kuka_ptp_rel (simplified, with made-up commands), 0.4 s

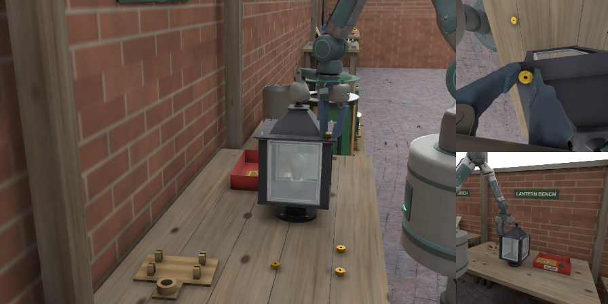R joints 24 24 128 1 27 81, 409 -170 304, 1 0 -100, 96 -27 1, 22. Torso joints 327. Base. Camera 169 1272 684, 34 -90 -29, -94 -35 -1

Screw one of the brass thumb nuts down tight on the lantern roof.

PTP_REL {A1 1.20, A2 -0.43, A3 0.90, A4 -0.33, A5 -0.64, A6 49.24}
GRIP(18.6)
